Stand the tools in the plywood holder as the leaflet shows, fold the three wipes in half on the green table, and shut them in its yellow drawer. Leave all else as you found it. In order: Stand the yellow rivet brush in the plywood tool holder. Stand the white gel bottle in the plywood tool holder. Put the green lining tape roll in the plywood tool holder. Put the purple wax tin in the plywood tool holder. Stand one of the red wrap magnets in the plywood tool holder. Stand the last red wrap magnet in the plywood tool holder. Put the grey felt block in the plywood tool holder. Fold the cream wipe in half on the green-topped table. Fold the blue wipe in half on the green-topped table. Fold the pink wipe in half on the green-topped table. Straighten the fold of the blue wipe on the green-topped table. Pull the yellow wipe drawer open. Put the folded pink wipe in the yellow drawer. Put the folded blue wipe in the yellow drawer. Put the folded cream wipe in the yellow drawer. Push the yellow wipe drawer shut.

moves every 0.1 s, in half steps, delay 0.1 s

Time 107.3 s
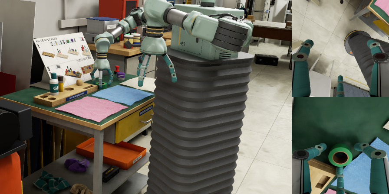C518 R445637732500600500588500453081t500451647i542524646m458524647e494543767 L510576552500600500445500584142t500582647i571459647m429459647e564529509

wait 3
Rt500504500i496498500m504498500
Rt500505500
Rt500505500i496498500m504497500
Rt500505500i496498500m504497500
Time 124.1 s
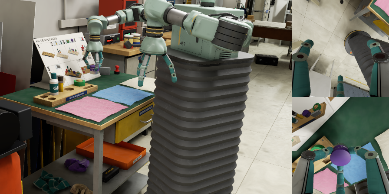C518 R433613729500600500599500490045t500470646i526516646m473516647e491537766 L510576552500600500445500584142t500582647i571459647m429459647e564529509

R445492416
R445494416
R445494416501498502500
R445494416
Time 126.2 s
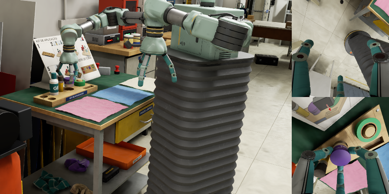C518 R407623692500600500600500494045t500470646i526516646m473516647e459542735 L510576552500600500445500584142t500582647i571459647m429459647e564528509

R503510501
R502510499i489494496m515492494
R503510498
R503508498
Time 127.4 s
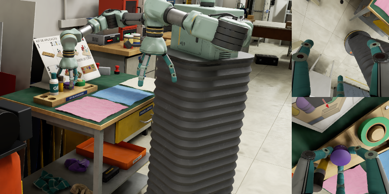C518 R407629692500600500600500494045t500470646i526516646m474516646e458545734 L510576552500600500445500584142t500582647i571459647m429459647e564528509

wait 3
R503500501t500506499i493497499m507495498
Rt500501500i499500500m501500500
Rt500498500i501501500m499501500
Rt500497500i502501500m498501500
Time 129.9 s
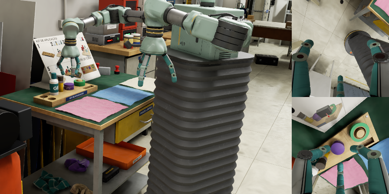C518 R409614697500600500600500494059t500462647i532519646m468518646e462539741 L510577552500600500445500584142t500582647i571459647m429459647e564528509

R547494602
R549498601
R549500601502498499500
R547500602502494499500
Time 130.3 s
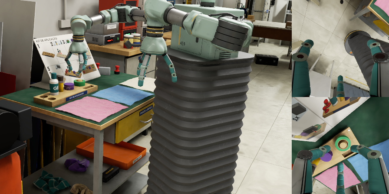C518 R416612713500600500600500494059t500462647i533519647m468519647e473538753 L510576552500600500445500584142t500582647i571459647m429459647e564528509

R547498602500490500500
R547498602500486500500
R547498602500482500500e565500541
R547500602500482500500e565502536
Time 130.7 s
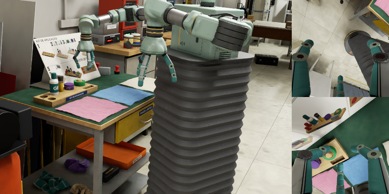C518 R423612731500600500600500498059t500462647i533519647m468519647e485537762 L510576552500600500445500584142t500582647i571459647m429459647e564528509

R547500602500482500500e563502533
R547498602500482500500e561500530
R547498602500482500500e560500523
R547498602500482500500e555496524
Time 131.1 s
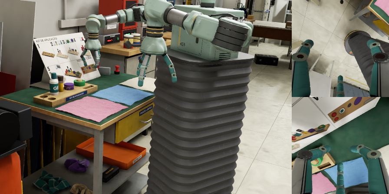C518 R431613748500600500600500509059t500462647i533519647m468519647e497537769 L510576552500600500445500584142t500582647i571459647m429459647e564529509

R547498602500482500500e553496520
R547500602500482500500e548496516
R547500602502482499500e545496513
R547500602502482499500e542496513
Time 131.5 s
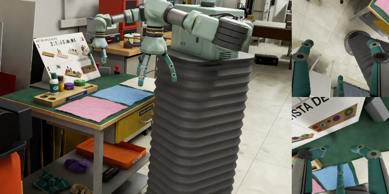C518 R438613765500600500598500519059t500462647i533519647m468519647e506537772 L510576552500600500445500584142t500582647i571459647m429459647e564529509

R546498600501480502500
R547498602501480502500
R547498602500482500500
R547498602500482500500
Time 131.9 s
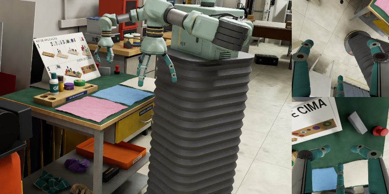C518 R446613782500600500595500530059t500462647i533519647m468519647e514536775 L510577552500600500445500584142t500582647i571459647m429459647e564529509

R547498602500486500500
R547500602e511506503
R547502602e498512501
R544510597e492520498 Le498498501
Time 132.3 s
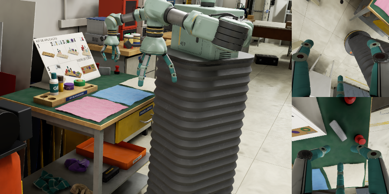C518 R453614799500600500592500538059t500462647i533519647m468519647e516535775 L510576552500600500445500584142t500582647i571459647m429459647e564529509

R537532580e483532494
R527552558
R516564532503498501500
R509562516
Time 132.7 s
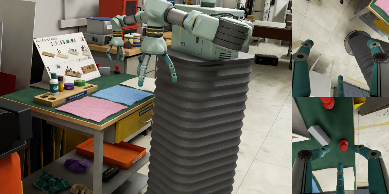C518 R460620814500600499592500539059t500462647i533519647m468519647e513542774 L510576552500600500445500584142t500582647i571459647m429459647e564528509

R505550504
R503538501
hold
R502508499
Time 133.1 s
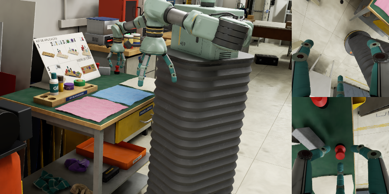C518 R460628816500600500592500539059t500462647i533519647m468519647e512546774 L510576552500600500445500584142t500582647i571459647m429459647e564528509

hold
hold
hold
Rt500505500i496497500m504498500
hold
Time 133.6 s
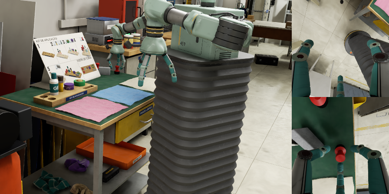C518 R460630816500600501592500539059t500462647i533519647m468519647e511546773 L510576552500600500445500584142t500582647i571459647m429459647e564528509

Rt500505500i496498500m504498500
Rt500505500i496498500m504498500
Rt500505500i496498500m504498500
Rt500505500i496498500m504498500
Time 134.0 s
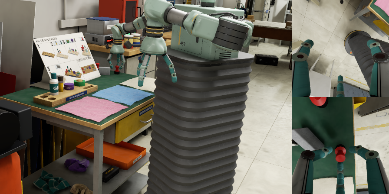C518 R460630816500600501592500539047t500469647i528516647m473516646e511546773 L510576552500600500445500584142t500582647i571459647m429459647e564528509

Rt500505500i496498500m504498500
Rt500505500i496498500m504497500
Rt500505500i496498500m504497500
Rt500505500i496498500m504497500
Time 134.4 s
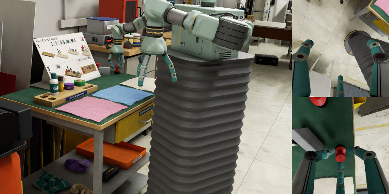C518 R460630816500600501592500539035t500476647i523513646m478513647e511546773 L510576552500600500445500584142t500582647i571459647m429459647e564528509

Rt500505500i496498500m504498500
Rt500505500i496497500m504498500
Rt500505500i496497500m505498500
Rt500505500i496497500m502499500
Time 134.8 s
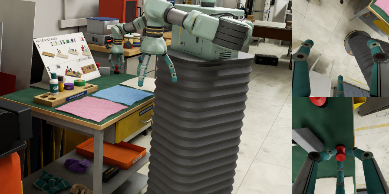C518 R460630816500600501592500539025t500482647i518511647m481511647e511546773 L510576552500600500445500584142t500582647i571459647m429459647e564528509

Rt500500499i496498500m500500499
Rt500502499i499500499m502498499
Rt500506497i493496496m509494496
Rt500511496i489494494m514492494
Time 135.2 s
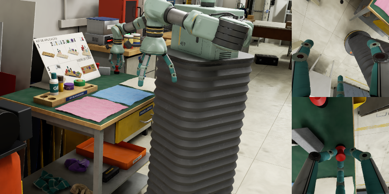C518 R460630816500600501592500539023t500482647i517510647m481511647e511546773 L510576552500600500445500584142t500582647i571459647m429459647e564528509

hold
Rt500510496i489494495
Ri489493495m513492494
hold
hold
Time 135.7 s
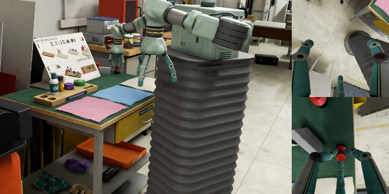C518 R460630816500600501592500539021t500484646i516509646m483511646e511546773 L510576552500600500445500584142t500582647i571459647m429459647e564528509

R503486498
R503474498
R503458498
R503444498
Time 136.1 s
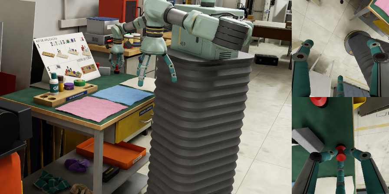C518 R460628816500600501592500539020t500484647i516509646m483511647e512544774 L510576552500600500445500584142t500582647i571459647m429459647e564528509

R503426498
R501414495t500511495i487493493m514491493
R493410476t500512494i485492492m515490492e519454505
R487416454500498500500t500513494m517489491
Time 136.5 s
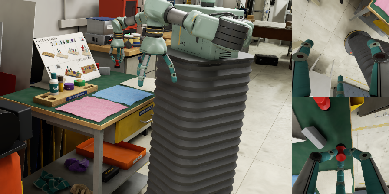C518 R460618815500600501592500539020t500484647i516509646m483511647e515539775 L510576552500600500445500584142t500582647i571459647m429459647e564528509

R479434427500494500500
R474456411500492500500
R470472400499490498500i485491492
R468478396497488499500
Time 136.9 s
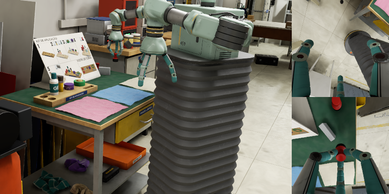C518 R457607806500600501591500541020t500484646i516509646m483510647e519532776 L510576552500600500445500584142t500582647i571459647m429459647e564528509

R467480394498488501500e490494499
R467480394498488501500e487500498
R467482394500488500500
R468480396500488500500
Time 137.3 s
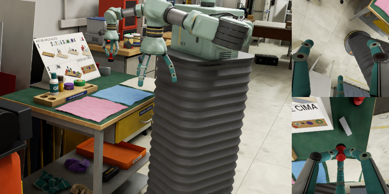C518 R451604788500600500588500547020t500484646i516509646m483510647e519530775 L510577552500600500445500584142t500582647i571459647m429459647e564528509

R467482394500488500500
R467480394498488501500
R467480394498488501500
R468480396498488501500e454506488
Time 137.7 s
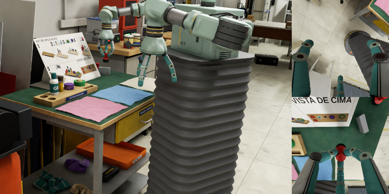C518 R444601769500600501584500554020t500484646i516509646m483510647e513529774 L510577552500600500445500584142t500582647i571459647m429459647e564528509

R468482396500488500500e448514486
R468482396500488500500
R467478394500488500500
R468480396499488498500
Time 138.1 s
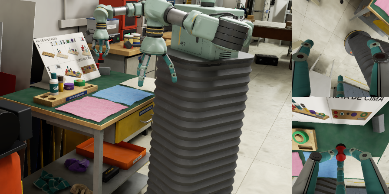C518 R439599753500600500581500559020t500484646i516509646m483510647e506530772 L510576552500600500445500584142t500582647i571459647m429459647e564528509

R468480396499488498500
R468480396498488501500
R468480396498488501500
R467480394498488501500
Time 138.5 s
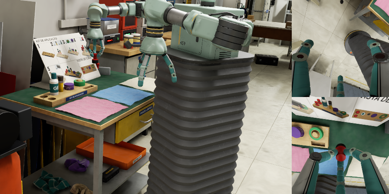C518 R433596736501600500576499565020t500484646i516509646m483510647e496532768 L510577552500600500445500584142t500582647i571459647m429459647e564528509

R467482394500488500500
R467482394500488500500
R463482396500488500500
R458484399500490500500
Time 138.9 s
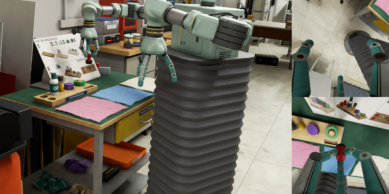C518 R427593719500600500571500570020t500484646i516509646m483510647e483534761 L510576552500600500445500584142t500582647i571459647m429459647e564528509

R451486403500490500500
R446488406498488501500
R442490407498488501500
R440492408499488503500
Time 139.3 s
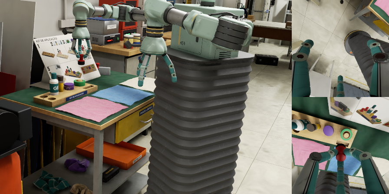C518 R419591702501600500567500574020t500484646i516509646m483510647e470538750 L510576552500600500445500584142t500582647i571459647m429459647e564528509

R438492409501490502500
R439492410
R439492410
R437492411
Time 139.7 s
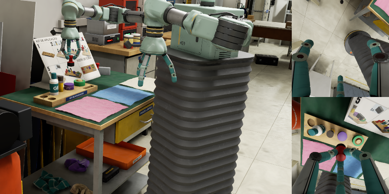C518 R407591685501600500562500578020t500484646i516509646m483510647e456540732 L510576552500600500445500584142t500582647i571459647m429459647e564528509

R438492409
R436490410
R438490409
R439494410
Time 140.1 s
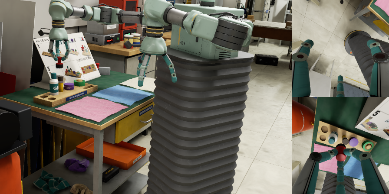C518 R397590672501600500562500578020t500484646i516509646m483510647e450539718 L510576552500600500445500584142t500582647i571459647m429459647e564528509

R442510416
R450528425
R466558448
R483584471
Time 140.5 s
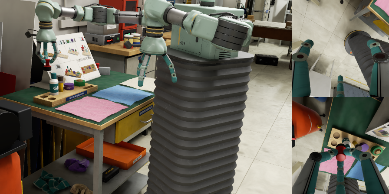C518 R387592658501600500562500578020t500484646i516509646m483510647e445538698 L510577552500600500445500584142t500582647i571459647m429459647e564528509

R496596489
R501594497
R504582500
R504570502
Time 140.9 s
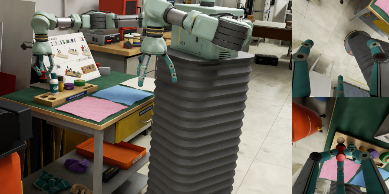C518 R384607654501600500562500578020t500484646i516509646m483510647e444546691 L510576552500600500445500584142t500582647i571459647m429459647e564528509

R505554501
R504538500
R504520500
hold
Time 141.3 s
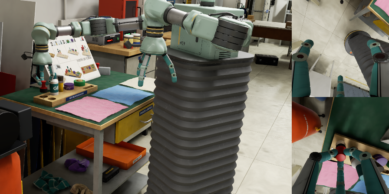C518 R384618654500600500562500578020t500484646i516509646m483510647e445552689 L510576552500600500445500584142t500582647i571459647m429459647e564528509

hold
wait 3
R505496501
hold
hold
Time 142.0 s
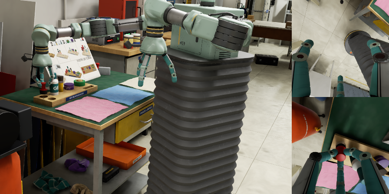C518 R384619654500600500562500578020t500484646i516509646m483510647e445553689 L510577552500600500445500584142t500582647i571459647m429459647e564528509

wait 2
R504500500
R504504500
R504508500
R503510501
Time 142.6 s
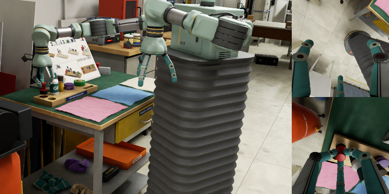C518 R384619654500600500562500578020t500484646i516509646m483510647e445553689 L510576552500600500445500584142t500582647i571459647m429459647e564528509

R503510501t499513494i485492492
R503510501
R504508500
R504508500
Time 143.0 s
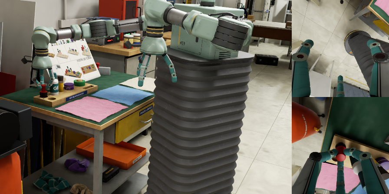C518 R384622654500600500562500578020t500484646i516509646m483510647e445554688 L510576552500600500445500584142t500582647i571459647m429459647e564528509

R504508500
R505510501
R505510501
R504510500
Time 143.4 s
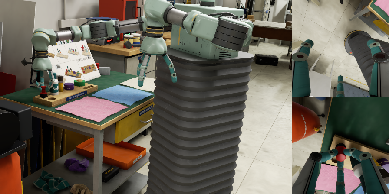C518 R384624654500600500562500578020t500484646i516509646m483510647e446555687 L510576552500600500445500584142t500582647i571459647m429459647e564528509

R504508500
R504508500
R505508501
R505508501
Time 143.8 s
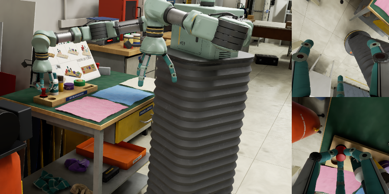C518 R384626654500600500562500578020t500484646i516509646m483510647e446557686 L510576552500600500445500584142t500582647i571459647m429459647e564528509

hold
R505496501
hold
hold
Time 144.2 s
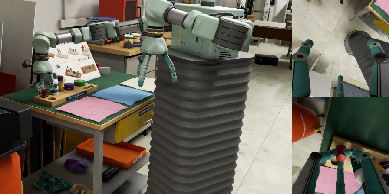C518 R384627654500600500562500578020t500484646i516509646m483510647e446557686 L510576552500600500445500584142t500582647i571459647m429459647e564528509

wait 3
Rt499512494i485492492m516489491
Rt500506498i493496497m508495497
Rt500499500i500500501m500500501
Rt500498500i501501500m499501500
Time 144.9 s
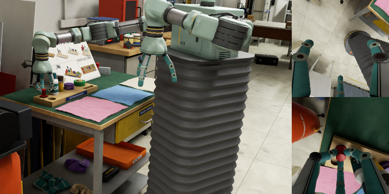C518 R384627654500600500562500578021t500483647i516509646m482511647e446557686 L510576552500600500445500584142t500582647i571459647m429459647e564528509

Rt500497500i502501500m498501500
Rt500497499i503502499m497502499
Rt500490500i508505500m492504500
Rm493504500
Ri505503500m496502500
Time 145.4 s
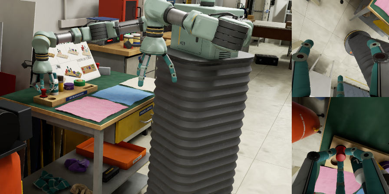C518 R384627654500600500562500578034t500476647i522513646m477514647e446557686 L510577552500600500445500584142t500582647i571459647m429459647e564528509

Ri502501500
Rt500499500
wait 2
R503484501t500495500i504502500m496502500
R503470501t500493500i506503500m495503500
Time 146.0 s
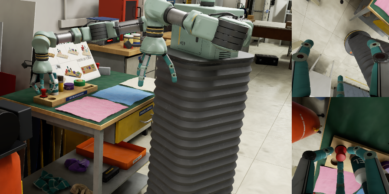C518 R384627654500600500562500578042t500471647i525514646m475515647e446557686 L510576552500600500445500584142t500582647i571459647m429459647e564528509

R504448500
R505432501
R504412500
R506398503
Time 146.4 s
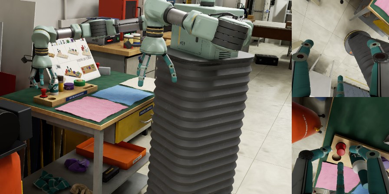C518 R384619654500600500562500578054t500464647i530517646m470518647e445553688 L510576552500600500445500584142t500582647i571459647m429459647e564528509

R513388511
R527390526
R547418554
R567452579
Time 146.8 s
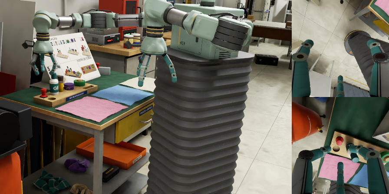C518 R385601656500600500562500578054t500464647i531517646m470518647e444544694 L510577552500600500445500584142t500582647i571459647m429459647e564528509

R580480599500502500500
R583492604500508500500
R586496605500514500500
R585498603501520497500
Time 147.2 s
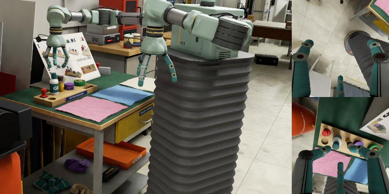C518 R399598674499600500565501576055t500464647i531517646m470518647e452542723 L510576552500600500445500584142t500582647i571459647m429459647e564528509

R585498603501524497500
R584498602501526497500
R584496602500526500500
R585496603500526500500
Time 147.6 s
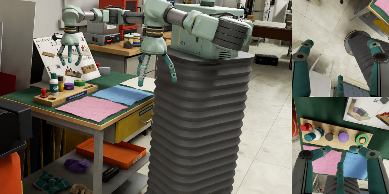C518 R413598691500600500575500566055t500464647i531517646m470518647e463541742 L510576552500600500445500584142t500582647i571459647m429459647e564528509

R583498604500526500500
R582498605500526500500
R576502608500526500500
R573504610499526498500
